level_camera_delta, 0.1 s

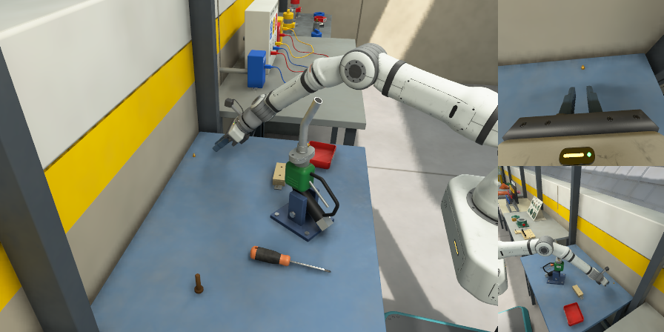R -107 683 1170, -70 70 13, 18 0 98, 21. Base. Camera 744, 0 55 84, 100 0 0

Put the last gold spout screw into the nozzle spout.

R500500500 B507500500
